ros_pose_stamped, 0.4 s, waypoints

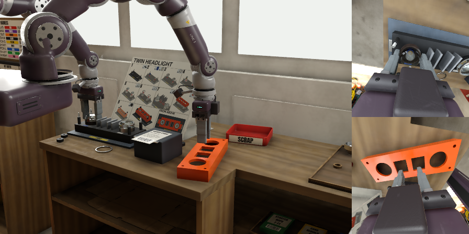R 403 -470 85, 0 0 -100, -100 -9 0, 36. L 527 37 67, 1 0 -100, -16 -99 0, 57. Base. Camera -673 -852 470, 88 39 -27, 40 -92 -1
right_pose: {position: {x: 0.4031, y: -0.4698, z: 0.0849}, orientation: {x: -0.737, y: 0.676, z: -0.002, w: 0.000}}
right_gripper: {position: 0.0364}
left_pose: {position: {x: 0.5266, y: 0.0367, z: 0.0667}, orientation: {x: -0.997, y: 0.078, z: -0.003, w: 0.000}}
left_gripper: {position: 0.0568}
base: {forward: 0.0000, left: 0.0000, turn_left: 0.000}

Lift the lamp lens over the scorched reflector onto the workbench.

right_pose: {position: {x: 0.4031, y: -0.4698, z: 0.0850}, orientation: {x: -0.737, y: 0.676, z: -0.002, w: 0.001}}
left_pose: {position: {x: 0.5251, y: 0.0358, z: 0.1051}, orientation: {x: -0.997, y: 0.078, z: -0.005, w: -0.001}}
left_gripper: {position: 0.0468}
